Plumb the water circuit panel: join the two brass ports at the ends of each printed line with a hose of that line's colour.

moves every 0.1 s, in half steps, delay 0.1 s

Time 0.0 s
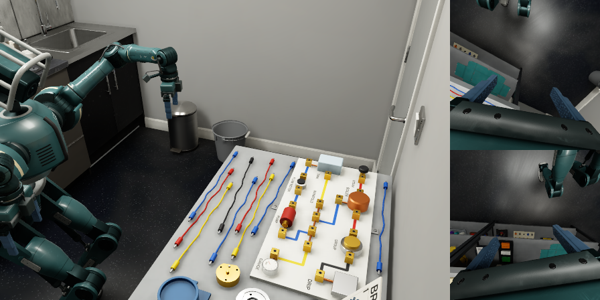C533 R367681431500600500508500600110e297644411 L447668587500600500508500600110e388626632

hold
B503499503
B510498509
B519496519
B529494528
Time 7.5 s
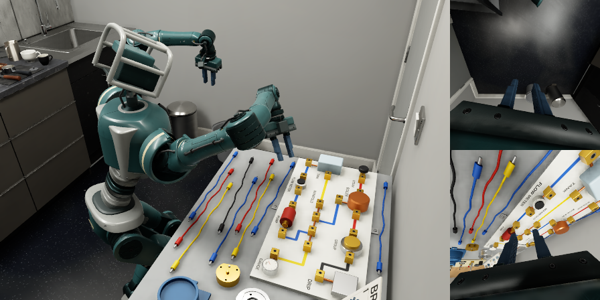C533 R552677510528582450589498546032e513626467 L480669656499598521413490547030e407620657

R555510412500508498500e496562444 L484504488514468496500
R557512412500506498500e494562450 L484504488514468498500
R557514412500506496500e491556458 L484504488514468498500
R557514412500508496500e493556466 L482504489514466496500
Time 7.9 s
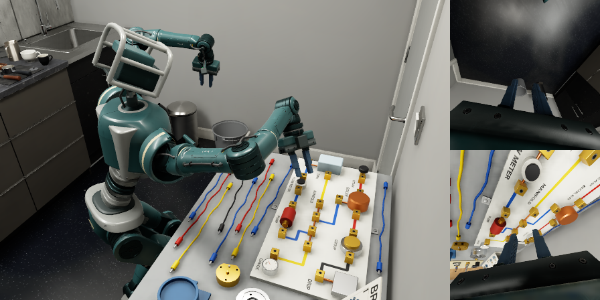C533 R564679491525582449591497541032e512640454 L477670653495595531404487524030e406617654

R557514412500508498500e493546474 L482504489514466496500
R557516412500508498500e495542480 L484504488514468496500
R557518412500506496500 L484506488514468498500
R557518412500506496500 L484506488514468498500e511480478
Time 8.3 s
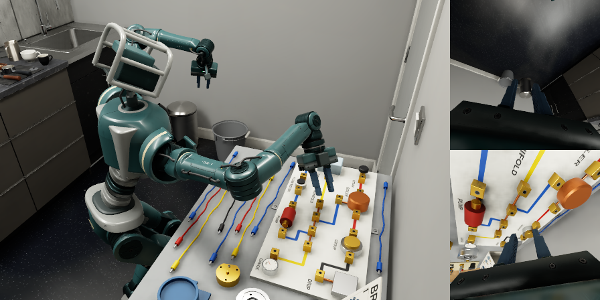C533 R577683469523582447594496534032e510652446 L473671650488591540401489495030e408613650

R557518414500506498500 L484506488514468496500e511482476
R557520414500508498500 L484506488514468496500e511486478
R559522414500508496500e512514508 L484506490512468498500e513488480
R559522416500506496500 L484506490512470498500
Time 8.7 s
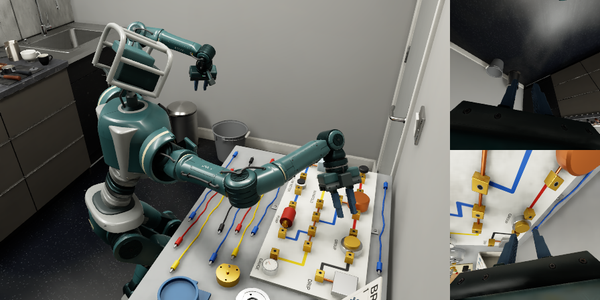C533 R587687451520582446595495529032e510654446 L470672648481587545404493473030e410610646

R555528418500506498500 L484508490514470496500
R550526428500506496500 L486510490512472496500
R540526443 L488508492508478498500
R531522461500502498500 L492508494506486500500
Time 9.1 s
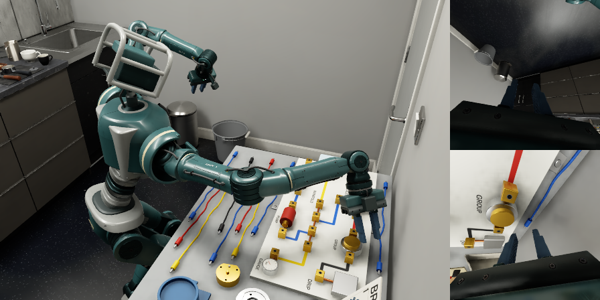C533 R599694431518582445597494524032e515655452 L466674645471583548414499450030e414607642

R521518481 L496506496504492500500
R510512494 L498504498502496500500
L498502500
hold
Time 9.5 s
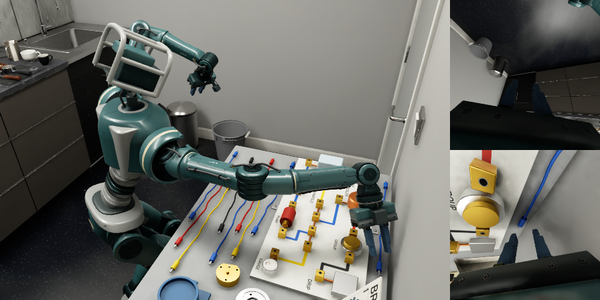C533 R602697427518582445597494523032e517655454 L465675644468582548417500445030e415607641

R502500502
hold
hold
R500500500
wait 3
R500504498
R500510494
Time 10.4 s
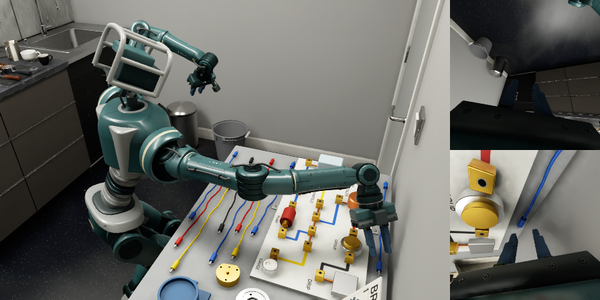C533 R602698427519582445597494523032e517655454 L465675644468582548416500445030e415607641

R502516490498502498500
R502522488
R500524488498500500500
R500524490498500500500
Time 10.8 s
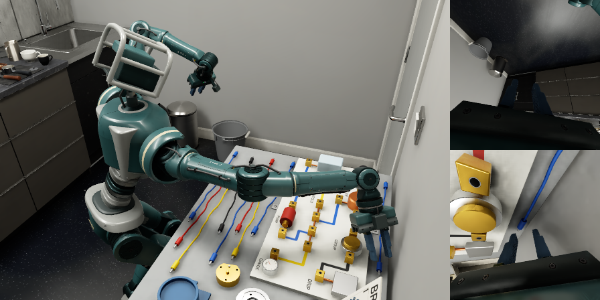C533 R603701425519581444597493523032e517656454 L465675644468582548416500445030e415607641

R500522494
R500520496
R500516498
R500514500
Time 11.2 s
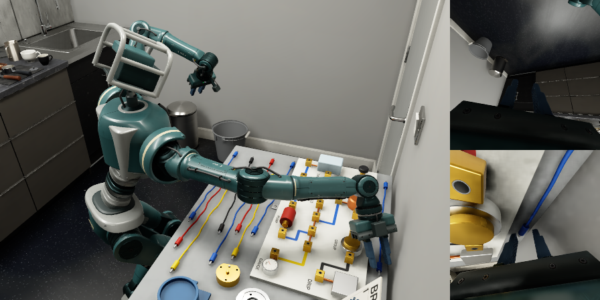C533 R603706424519580444597493523032e517658454 L465675644468582548416500445030e415607641

R500512502
R500508500
hold
hold
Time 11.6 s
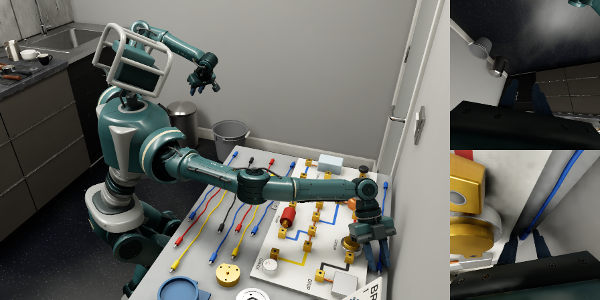C533 R603708424519580443597493523032e517659454 L465675644469582548416500445030e415607641

R500504500500500500468
hold
hold
hold
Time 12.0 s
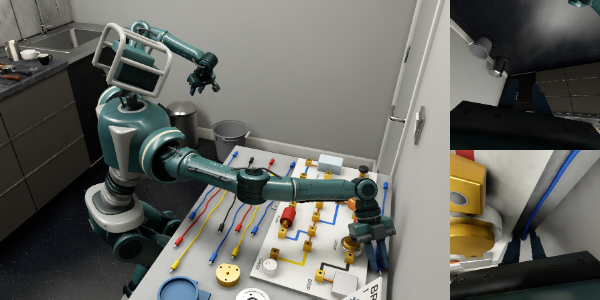C533 R603708424519580443597493523013e517659454 L465675644468582548416500445030e415607641

hold
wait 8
R500498500502502498500
R500490500 L502500498500498498500
R498478502504504496500 L502500498498498496500
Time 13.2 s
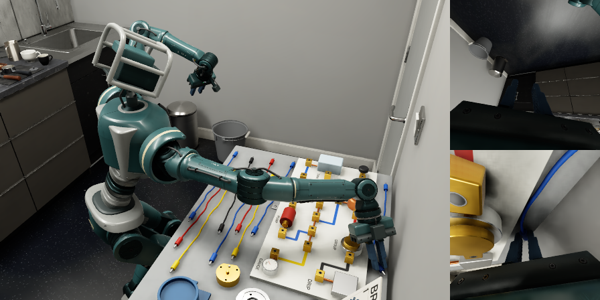C533 R603708424519580444597492522012e517659454 L465675644468582548416500445030e415607641

R496466506508506492500 L504500498496496494500
R496454512512510486500 L504498496496496492500
R495442516516514485500 L506498494496494490500
R495434522521516481500 L508498494494492488500
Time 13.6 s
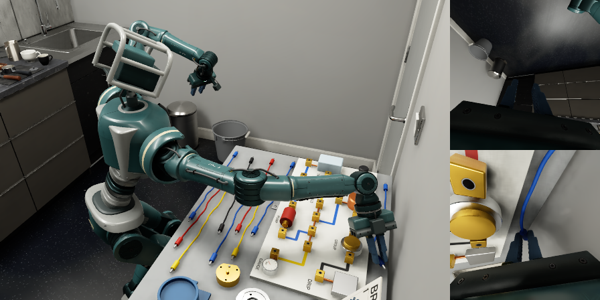C533 R602701425522582448597485517012e515657451 L466675644471584546418503443030e414607642

R495430526523518479500 L508498494492492486500
R495430526523520479500 L508498494492492486500
R495428526523520477500 L508498494494492486500e490508514
R495428528523520477500 L510498494494492486500e489512520
